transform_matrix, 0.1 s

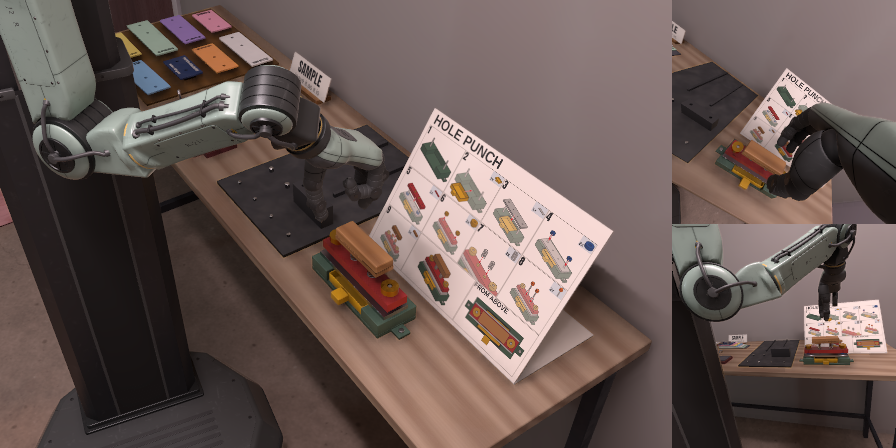R 271 356 214, -2 -1 -100, -19 98 -1, 50, tips 20 22 149, 31 90 150, 8 91 150, -13 48 80. Base. Camera 1073 6 921, -70 30 -65, 39 92 0
matrix: -0.982 -0.187 -0.019 0.271 -0.186 0.982 -0.009 0.356 0.021 -0.006 -1.000 0.214; gripper: 0.050; thumb: 0.020 0.022 0.149; index: 0.031 0.090 0.150; middle: 0.008 0.091 0.150; ring: -0.013 0.048 0.080
base: 0.000 0.000 0.000

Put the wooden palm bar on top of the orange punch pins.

done
